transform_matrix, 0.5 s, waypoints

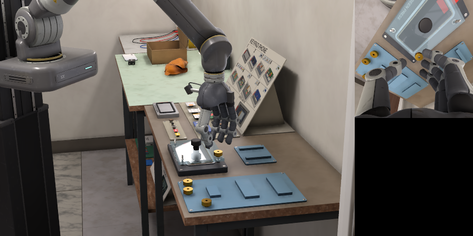R 605 119 902, 1 0 -100, 16 99 0, 37, tips 0 -31 175, 30 28 178, 0 29 178, -30 28 178. Camera 1349 -1352 1523, -48 81 -32, 86 50 -2
matrix: -0.988 0.155 0.007 0.605 0.155 0.988 0.002 0.119 -0.007 0.003 -1.000 0.902; gripper: 0.037; thumb: 0.000 -0.031 0.175; index: 0.030 0.028 0.178; middle: 0.000 0.029 0.178; ring: -0.030 0.028 0.178

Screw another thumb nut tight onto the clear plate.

matrix: -0.703 -0.712 -0.004 0.601 -0.712 0.703 0.002 0.051 0.001 0.004 -1.000 0.902; index: 0.030 0.029 0.178; ring: -0.030 0.027 0.178
